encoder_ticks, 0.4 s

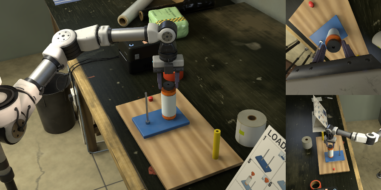R joints -61 108 92 73 72 94 -97, 794 236 192, -1 1 -100, 100 -10 -1, 52. Torso joints 611. Camera 605 -952 995, 6 82 -57, 99 -11 -6
1358,3282,3096,2880,2868,3116,944,52,611

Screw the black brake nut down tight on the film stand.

1359,3283,3098,2879,2866,3115,920,12,611
